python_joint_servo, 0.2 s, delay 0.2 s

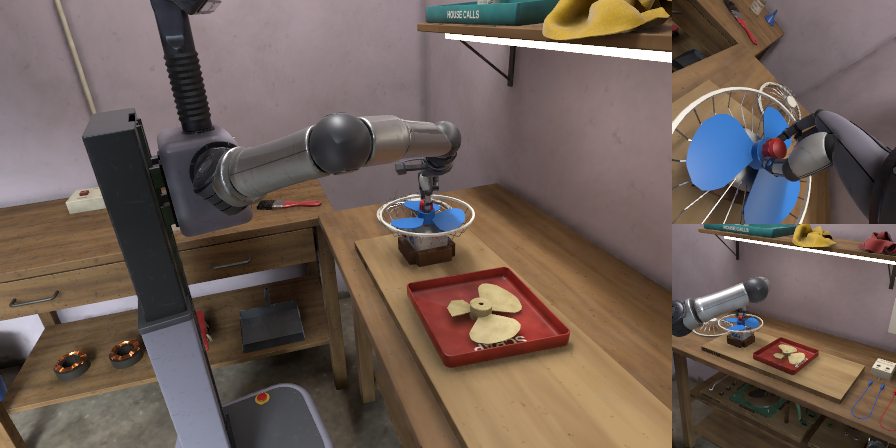R joints 129 55 42 97 141 48 126, 504 -164 159, 0 1 -100, 37 93 1, 17, tips 15 19 105, 14 59 106, 6 38 52, -8 36 47. Torso joints 736. Camera -14 -981 588, 30 85 -44, 92 -38 -9
arm.servo_j([2.258, 0.959, 0.734, 1.692, 2.462, 0.838, 2.202])
arm.gripper.move(0.017)
arm.move_thumb(0.015, 0.019, 0.105)
arm.move_index(0.014, 0.059, 0.106)
arm.move_middle(0.006, 0.038, 0.052)
arm.move_ring(-0.008, 0.036, 0.047)
torso.move(0.736)

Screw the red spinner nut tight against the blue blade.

arm.servo_j([1.991, 0.762, 0.963, 1.294, 2.610, 1.416, 1.439])
arm.gripper.move(0.028)
arm.move_thumb(0.014, 0.011, 0.104)
arm.move_index(0.013, 0.068, 0.105)
arm.move_middle(0.006, 0.036, 0.058)
arm.move_ring(-0.008, 0.035, 0.051)
